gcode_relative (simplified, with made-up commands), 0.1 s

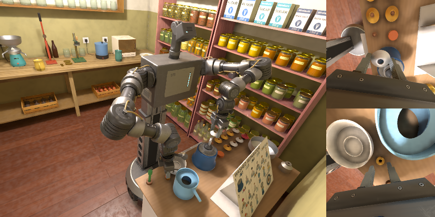R 425 -267 914, 4 9 -99, 90 -43 0, 35. L 416 92 1031, 0 0 -100, 95 -30 0, 53. Base. Camera 817 -679 1685, -64 54 -55, 59 80 11

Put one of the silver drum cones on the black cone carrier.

T2 G91 G1 X5.9 Y-15.1 Z14.3 A0.0 B0.0 C0.0 S51.0
